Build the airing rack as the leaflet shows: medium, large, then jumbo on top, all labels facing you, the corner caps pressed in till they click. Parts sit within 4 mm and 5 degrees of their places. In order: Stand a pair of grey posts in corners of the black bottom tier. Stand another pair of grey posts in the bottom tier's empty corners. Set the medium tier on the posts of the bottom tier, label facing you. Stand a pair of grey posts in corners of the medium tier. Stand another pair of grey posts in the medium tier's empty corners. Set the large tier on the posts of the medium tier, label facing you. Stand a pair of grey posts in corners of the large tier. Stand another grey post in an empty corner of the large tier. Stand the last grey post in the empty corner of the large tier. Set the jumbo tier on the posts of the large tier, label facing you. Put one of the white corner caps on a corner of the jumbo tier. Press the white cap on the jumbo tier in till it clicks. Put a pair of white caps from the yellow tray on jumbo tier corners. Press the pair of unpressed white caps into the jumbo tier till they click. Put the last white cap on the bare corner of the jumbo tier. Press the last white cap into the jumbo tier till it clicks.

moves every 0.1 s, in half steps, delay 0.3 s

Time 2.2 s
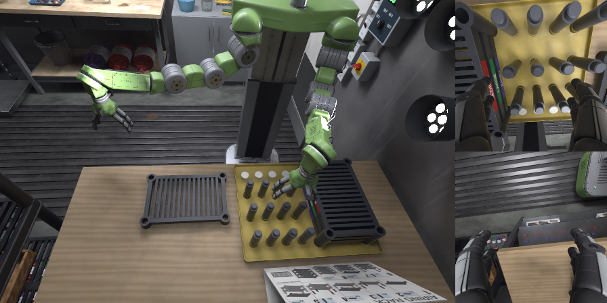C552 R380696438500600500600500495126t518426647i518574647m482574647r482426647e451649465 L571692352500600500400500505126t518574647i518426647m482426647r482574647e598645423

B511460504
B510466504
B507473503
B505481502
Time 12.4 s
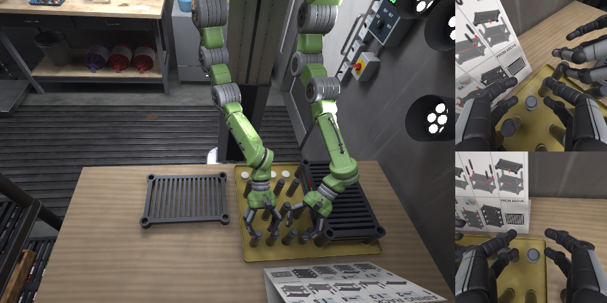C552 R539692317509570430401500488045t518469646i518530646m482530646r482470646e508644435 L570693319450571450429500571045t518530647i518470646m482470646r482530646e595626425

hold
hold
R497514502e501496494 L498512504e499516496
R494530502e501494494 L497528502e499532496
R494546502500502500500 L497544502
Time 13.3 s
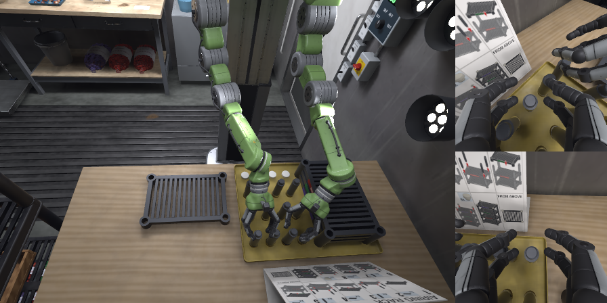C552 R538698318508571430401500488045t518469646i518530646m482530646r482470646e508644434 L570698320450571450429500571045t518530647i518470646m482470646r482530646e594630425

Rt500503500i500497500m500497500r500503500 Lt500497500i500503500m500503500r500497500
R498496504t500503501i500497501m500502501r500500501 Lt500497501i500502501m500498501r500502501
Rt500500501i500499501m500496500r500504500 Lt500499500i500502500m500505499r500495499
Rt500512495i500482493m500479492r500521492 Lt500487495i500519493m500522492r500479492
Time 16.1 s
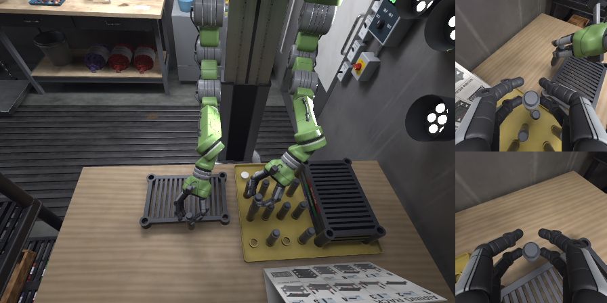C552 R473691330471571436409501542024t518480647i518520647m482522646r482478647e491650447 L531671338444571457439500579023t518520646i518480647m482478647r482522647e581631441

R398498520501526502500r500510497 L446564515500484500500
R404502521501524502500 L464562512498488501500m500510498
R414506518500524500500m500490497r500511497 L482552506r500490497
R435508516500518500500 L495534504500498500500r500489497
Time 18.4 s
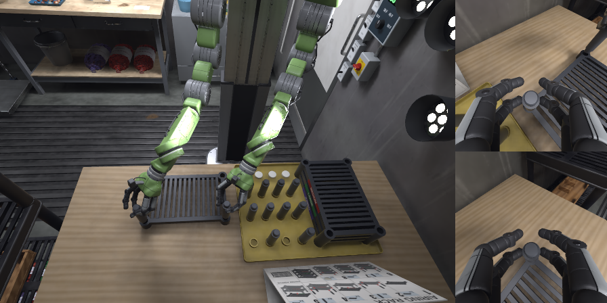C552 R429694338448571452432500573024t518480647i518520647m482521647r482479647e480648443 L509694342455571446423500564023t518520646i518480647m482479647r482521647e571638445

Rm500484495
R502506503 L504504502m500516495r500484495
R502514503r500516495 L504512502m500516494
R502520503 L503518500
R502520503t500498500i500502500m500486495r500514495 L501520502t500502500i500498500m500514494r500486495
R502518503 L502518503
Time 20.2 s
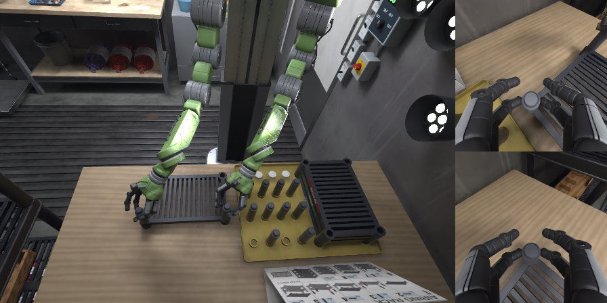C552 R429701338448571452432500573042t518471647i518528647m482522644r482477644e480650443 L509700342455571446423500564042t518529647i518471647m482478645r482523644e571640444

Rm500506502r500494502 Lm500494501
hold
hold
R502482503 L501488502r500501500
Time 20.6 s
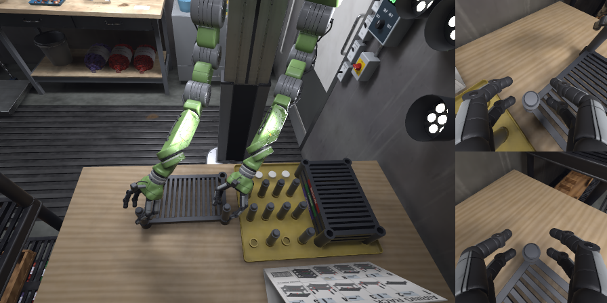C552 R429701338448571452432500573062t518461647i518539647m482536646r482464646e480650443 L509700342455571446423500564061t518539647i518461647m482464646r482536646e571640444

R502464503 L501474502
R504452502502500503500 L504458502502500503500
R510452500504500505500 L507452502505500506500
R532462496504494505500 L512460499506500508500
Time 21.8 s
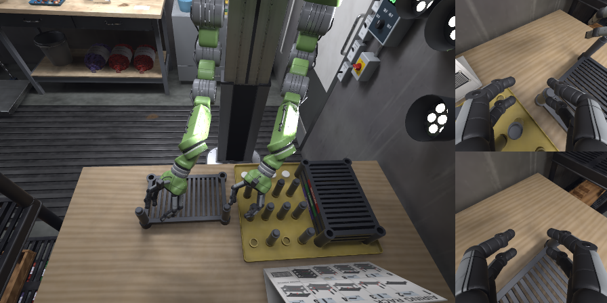C552 R454688334456571445419496559051t518467647i518534647m482533647r482466647e487648446 L524689337451571449424494565050t518533647i518467647m482466646r482533646e577637444

R605496485498476497500t500498501i500503501m500503501r500497501 L587500476498504497500t500502501i500497501m500498501r500503501
R605496485499476498500 L588498478
R604496486499476498500 L588500478498502497500
R604498486500476497500t500499500r500498500 L588498478i500498500
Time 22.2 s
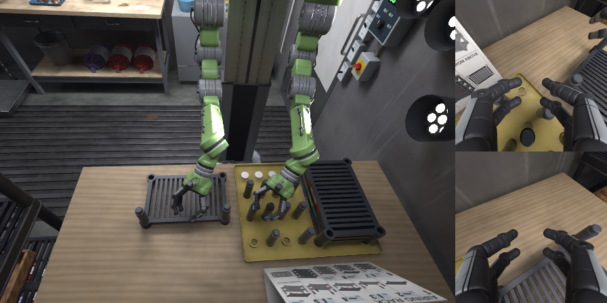C552 R478687331467571438411497545039t518472646i518527646m482527646r482473646e492649447 L543689332452571449426498567034t518526645i518476645m482475645r482525645e583637442

R605500485500476497500 L588498478499504498500
R604500483499478498500 L586498479
R604500483499478498500 L585500477500502500500
R604502486499476498500 L579504479498502501500
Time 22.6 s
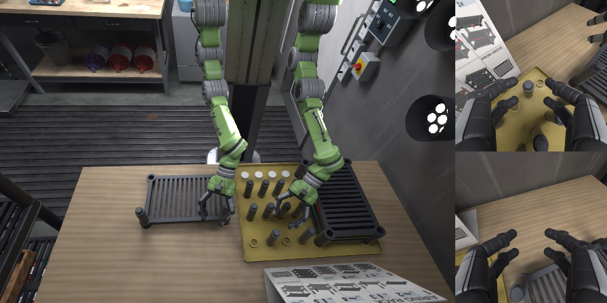C552 R501687327479571433404499529045t518469647i518530647m482530647r482470647e498648445 L562689327452571449427500568044t518530646i518470647m482470646r482530646e589636437

R604502486499476498500 L571506482
R604506486500476497500 L552510489499502498500
R603506484500476497500 L532510494
R598508485499476498500 L516508498
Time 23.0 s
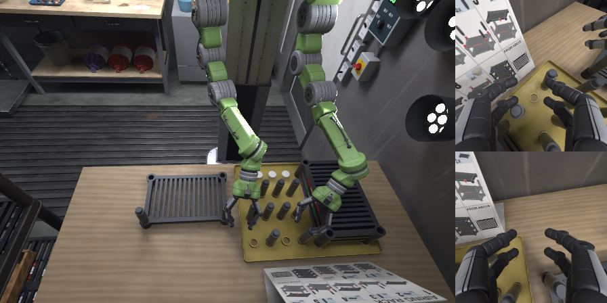C552 R524688323490570430401499513045t518470647i518531647m482530647r482470647e504646441 L580690322450570450429500570044t518530646i518470647m482470646r482530646e597634430

R589510487499478498500 L504504499
R566512491500484500500 L500502503
R544512495500490500500
R522510499499494498500 L498498504500500500500
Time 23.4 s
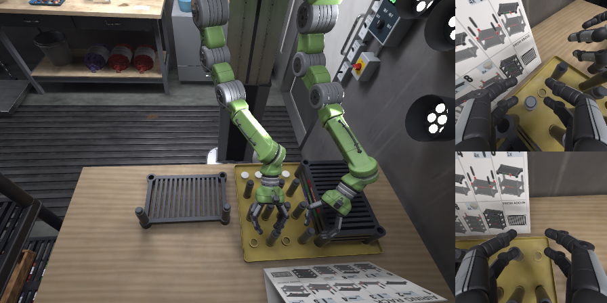C552 R546690319503571429400499496045t518469647i518531647m482530647r482470647e512642435 L587693320450570450429500571044t518530646i518470647m482470646r482530646e601633427

R506506501 L497498502
hold
hold
hold
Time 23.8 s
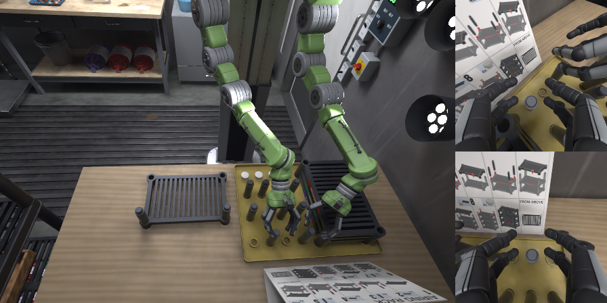C552 R555693318507570429401499489045t518469647i518531647m482530647r482470647e516639431 L587693320450570450429500571044t518530646i518470647m482470646r482530646e601633426

hold
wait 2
L495498504
R495500504
L495496504
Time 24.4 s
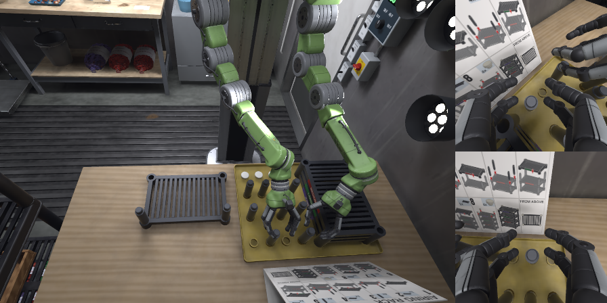C552 R555693318508570429401500489045t518469647i518531647m482530647r482470647e516639431 L587693320450570450429500571044t518530646i518470647m482470646r482530646e601633426

R495498504
R497496502
hold
R498504504 L497506502
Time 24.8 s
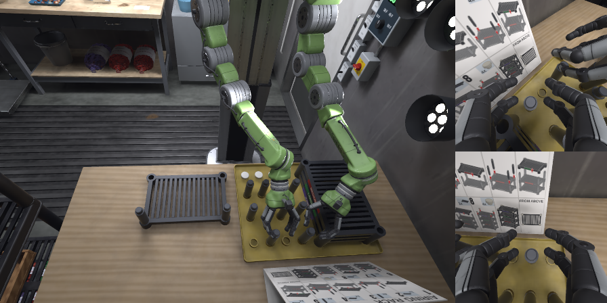C552 R555693318508570429401500489045t518469647i518531647m482530647r482470647e516640432 L586693320450570450429500571044t518530646i518470647m482470646r482530646e601633426

R498518504500498500500 L497518502
R498534504 L497534502
R497544502 L497544502
R498546504t500505500i500495500m500495500r500505500 L497544502t500495500i500505500m500505500r500496500e502516489
R498532504t500510500i500489500m500490500r500510500e505500489 L498532501t500490500i500510500m500510500r500490500e500514490
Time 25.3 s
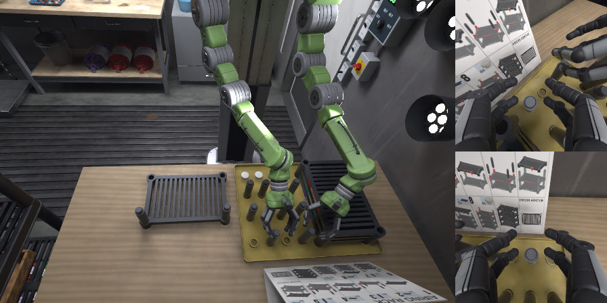C552 R555695318508570429401500488045t518469647i518531647m482530647r482470647e516640432 L586695320450570450429500571044t518530646i518470647m482470646r482530646e601633426

R496518505t500506499i500490498m500490498r500510498e503492490 L498518504t500494498i500509498m500509498r500491498e501506492
Rt500501500i500499500m500499500r500501500e501492492 Lt500499500i500501500m500501500r500499500e501496494
Rt500503500i500497500m500500501r500501500 Lt500498500i500503500m500499500r500501500
Rt500510497i500487496m500486496r500514496 Lt500491498i500513497m500513497r500487497
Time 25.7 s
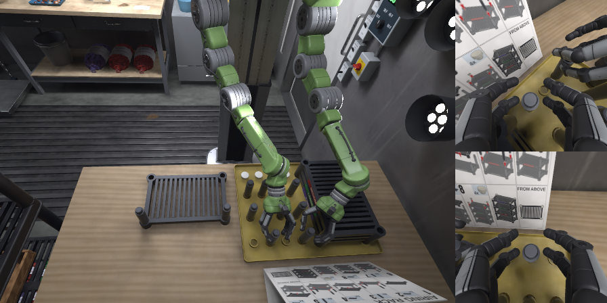C552 R555704318508571430401500488037t518474647i518527647m482527647r482473647e517642430 L586704320450571450429500571036t518525647i518474647m482474646r482527646e602637424

R498498501t500520492i500471488m500471488r500529488 Lt500480492i500529488m500529488r500471488
Rt500524489i500466482m500463481r500537482 Lt500475487i500536480m500538480r500462480
Rt500493503i500510504m500499500r500501500 Lt500486494i500521489m500532485r500468485
Rm500499501r500501501 Lt500512506i500483508m500501502r500499502
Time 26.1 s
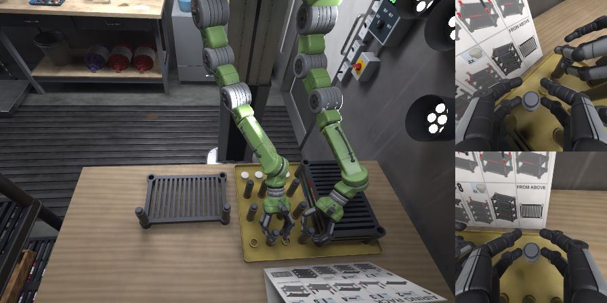C552 R555705318508570429401500488023t518480646i518519646m482522647r482478646e517641430 L586705321450570450429500571024t518520646i518480646m482478646r482523646e602636424

R498492504t500489505e502482493 L498492504t500513506i500481508e501484492
R496484505m500497500e501482494 L498484504e501484494
R496472505r500504500e500492500 L498474504r500497500
R495466506502502499500m500496499 L498466504t500501500i500497501r500496500
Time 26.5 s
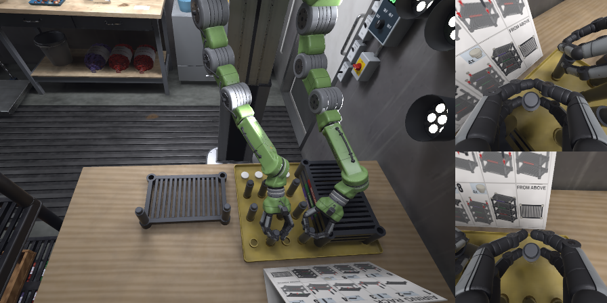C552 R555705318508570429401500488011t518484645i518512644m482522647r482478647e517641430 L586705320450570450429500571000t518510642i518496640m482479646r482521646e602636424

R485462516500508500500m500495499r500505499 L488456501500504500500t500499500i500500501m500504498
R460472537500518500500 L469460498500512500500t500499500i500501500r500495499
R438484558500528500500r500505498 L448462493500520500500m500505498e490488473
R425488570500534500500m500494499r500506498 L430458492500528500500r500494498e483482460
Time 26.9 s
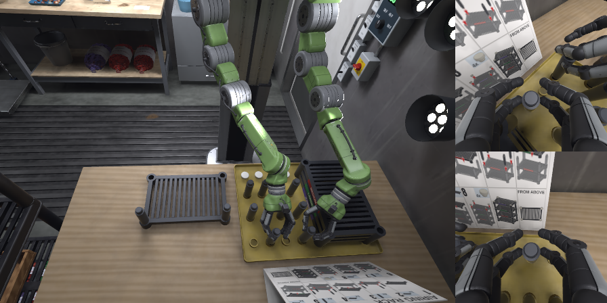C552 R555700318508571430401500488024t518480647i518520646m482522647r482478648e516639431 L586700320450570450429500571025t518521647i518479647m482478648r482523648e601634425

R420488576500538500500 L420454492500532500500e480470455
R417488576500538500500m500493498r500506498 L414452498500530500500m500506498
R415490577500540500500 L415462513500524500500r500494497e470488482
R416488579501540502500r500507498e487512529 L416470532500518500500m500507498r500493497e467514512
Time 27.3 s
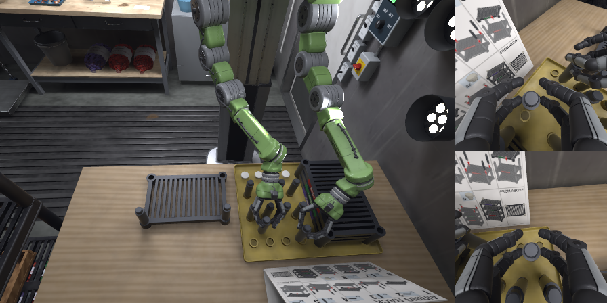C552 R543696329496571430400500506024t518480647i518520646m482522647r482478647e511646443 L576692319443570457440500580023t518520646i518480647m482478647r482522648e599631421

R418488578500540503500m500492498 L419480552
R414490576498540501500 L426486564m500507498
R410492573500540500500m500492497r500508497 L430494574500496500500m500508498r500493498
R410490566501540502500 L434498576500492500500r500492498
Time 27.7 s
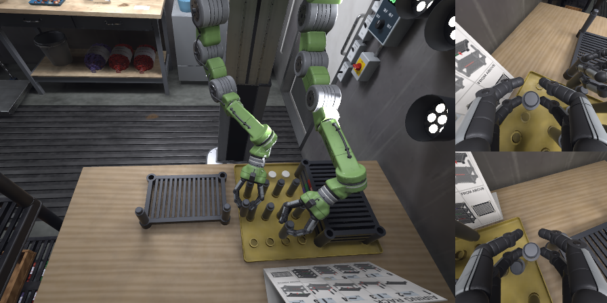C552 R525693345477571434406500534024t518480647i518520646m482522647r482478647e505651456 L558684321437571468455500589023t518520646i518480647m482478647r482522647e593629418

R407494563501540502500m500491497r500509497 L438504578500490500500
R404496558501540502500 L441506578501488502500m500509498
R400494553501538502500r500510497 L443508581501486502500r500491497
R399494552501538502500 L447508583498484501500m500510497
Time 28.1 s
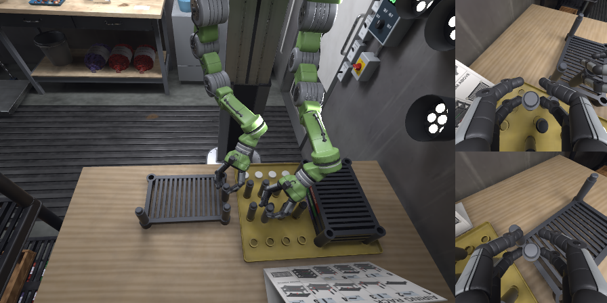C552 R506691360459571442419501559024t518480647i518520646m482522647r482478647e499653466 L543683335438571467453500588023t518520646i518480647m482478647r482522647e586637434

R397496549500538503500 L448510585498484501500
R395498542500538503500m500490497r500511497 L449512587501484502500
R393498536501538502500 L450512584501484502500m500510497r500490497
R392500532501536502500 L450514584500482500500m500511497
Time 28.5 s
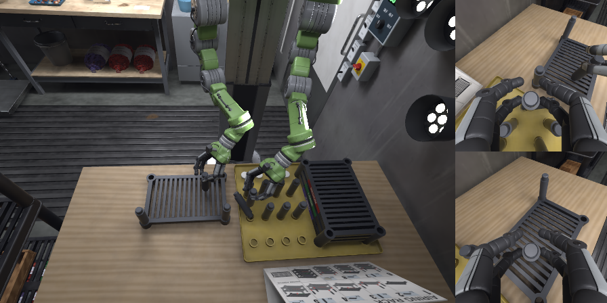C552 R485690372445571456438501578024t518480647i518520646m482522647r482478647e494653472 L530684352442571460444500583023t518520646i518480647m482478647r482521647e583644453

R390500529501536502500m500489497r500511497 L450514584500482500500
R390502529501534502500r500512497 L450514584500484500500
R390502529501534502500 L453516582501484502500r500489497
R392504529498534501500 L459518572501486502500m500512496
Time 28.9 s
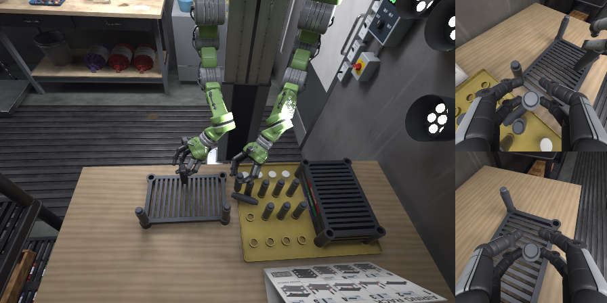C552 R462690380435571472461500592024t518480647i518520646m482522647r482478647e492653474 L520687370448571453433500575023t518520646i518480647m482478647r482521647e584647470

R403508527498532501500m500488496r500512496 L469516555500490500500
R423512520501526502500r500513496 L479514535500494500500r500488497
R447512512501516502500 L488512521501496502500m500512496
R473510507500508500500m500487496 L495508511m500513496
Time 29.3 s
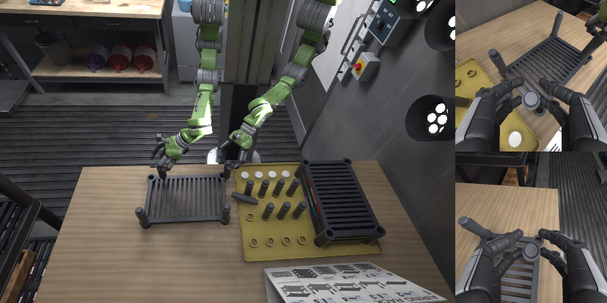C552 R438691386431571489485500599024t518480647i518520646m482522647r482479647e489653470 L510691386453571447425500566023t518520646i518480647m482478647r482521647e587647480

R489506505500504500500 L500504507500500500500
R498502504 Lr500487496
Rr500514495
Rm500486496
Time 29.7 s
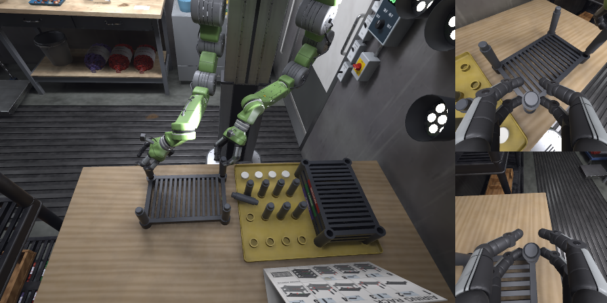C552 R426694389430571499498500600024t518480647i518520646m482522647r482479647e486653465 L506693391455571445423500563023t518520646i518480647m482479647r482522647e588648481

Lm500514496r500486496
Rr500514495
hold
Rm500485495 Lm500514495
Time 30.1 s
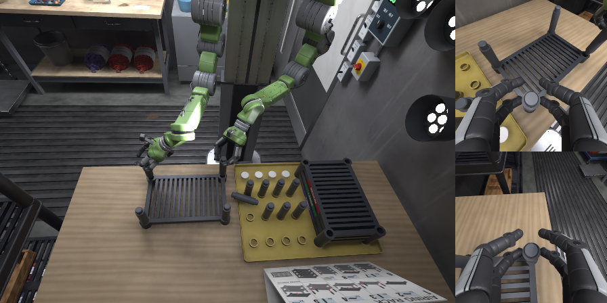C552 R425694390430571499499500600024t518480647i518520646m482522647r482479647e486653465 L506694392455571445423500563023t518520646i518480647m482479647r482522647e588648481

Rr500514495 Lr500485495
Rr500515495 Lm500515495
Rm500484495
R504498502 L504500502
R506498501 L506500501m500515495r500484495
Rm500483495
Lm500516495
Rm500483494r500516495 Lr500484494
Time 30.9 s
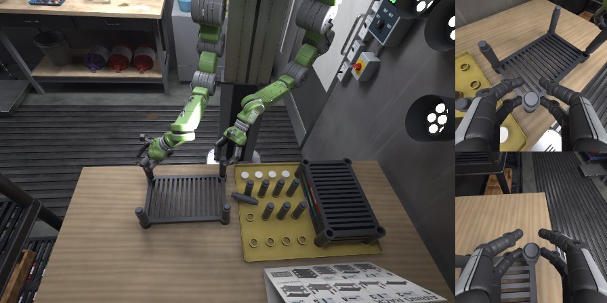C552 R426694390430571499499500600024t518480647i518520646m482522647r482479647e486653465 L506694392455571445423500563023t518520646i518480647m482479647r482521647e588648481

L500500503m500516494
R501504502 L500506503r500483494
R501512502m500483494 L500514500
R501518502r500517494 L500520500m500517494
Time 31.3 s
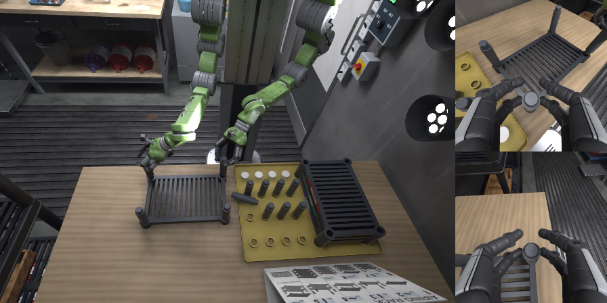C552 R426694389430571499499500600024t518480647i518520646m482521647r482479647e486653465 L507694391455571445423500563023t518520646i518480647m482479647r482521647e589648481

R501520502t500498500i500502500m500484494r500515494 L501522502t500502500i500498500m500515494r500485494
R501520502m500485494 L502522503
R501516502 L502520503
R502510503 L501510502r500486495
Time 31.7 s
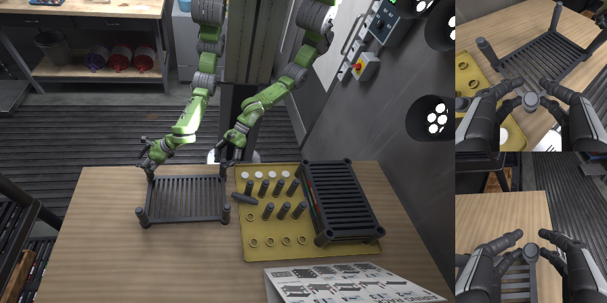C552 R426697389430571499499500600024t518480647i518520646m482521647r482479647e486654465 L506697391455571445423500563023t518520646i518480647m482479647r482521647e588649481

Rr500515495 Lm500514495
hold
Rm500486495r500514495
Rt500498500i500502500m500488495r500512495 Lt500502500i500498500m500512495r500489495
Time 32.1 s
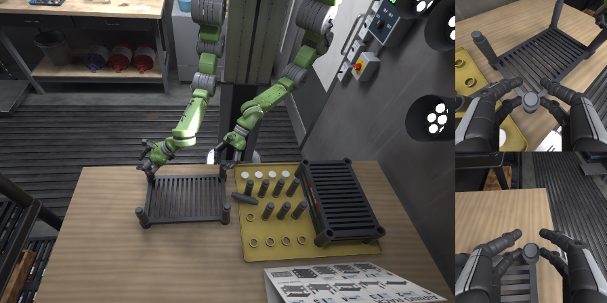C552 R426701389430571499499500600028t518478647i518522646m482521646r482479646e486655465 L506701391455571445423500563027t518522647i518478647m482479646r482521646e588650481

Rt500493500i500508500m500494496r500506496 Lt500508500i500492500m500506496r500495496
Rt500487500i500513500m500502497r500498497 Lt500513500i500487500m500498498r500503498
Rt500485499i500515500m500509498r500492498 Lt500515500i500485500m500491499r500509499
Rt500490500m500512500r500489500 Lt500510500m500488500r500512500
Rt500495500m500513501r500487501 Lm500487501r500513501
Rm500510502r500490502 Lm500490502r500510502
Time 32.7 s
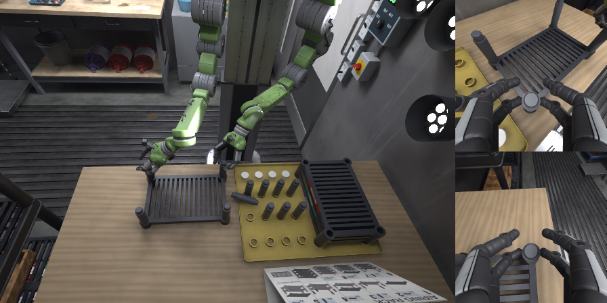C552 R426701389430571499499500600041t518471647i518528647m482522645r482478645e486655465 L506701391455571445423500563041t518529647i518472647m482478645r482522645e588650481

Rm500507502r500493502 Lm500493502
Lr500503501
hold
hold
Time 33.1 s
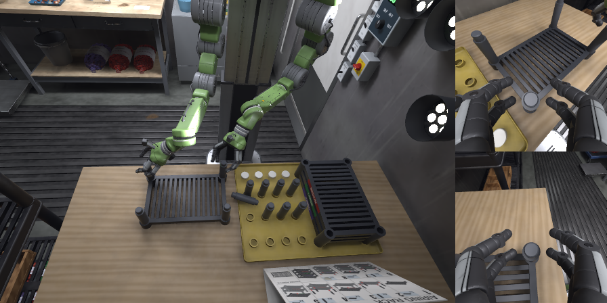C552 R426700389430571499499500600061t518461647i518538646m482535645r482465645e486655465 L506701391455571445423500563061t518539647i518462647m482465646r482536645e588650481

R501480502 L501488502
R500462503499500496500 L501474502
R498444501501502487500 L501460502501500502500
R496436501502506476500 L502452503502500503500
